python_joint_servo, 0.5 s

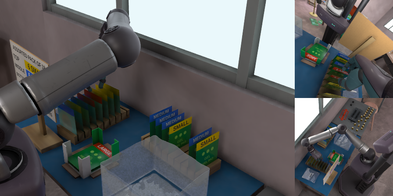R joints -6 72 74 63 -36 106 -117, 423 316 166, -1 -6 -100, -99 -12 1, 14, tips 15 26 124, 15 67 125, 6 44 74, -10 40 66, -22 39 59. Torso joints 683. Base. Camera 51 -711 707, 43 77 -48, 87 -49 1
arm.servo_j([-0.109, 1.263, 1.297, 1.105, -0.624, 1.850, -2.038])
arm.gripper.move(0.014)
arm.move_thumb(0.015, 0.026, 0.124)
arm.move_index(0.015, 0.067, 0.125)
arm.move_middle(0.006, 0.044, 0.074)
arm.move_ring(-0.010, 0.040, 0.066)
arm.move_little(-0.022, 0.039, 0.059)
torso.move(0.683)
base.move(0.000, 0.000, 0.000)

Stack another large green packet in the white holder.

arm.servo_j([-0.162, 1.265, 1.241, 1.068, -0.640, 1.877, -2.246])
arm.move_little(-0.022, 0.040, 0.059)
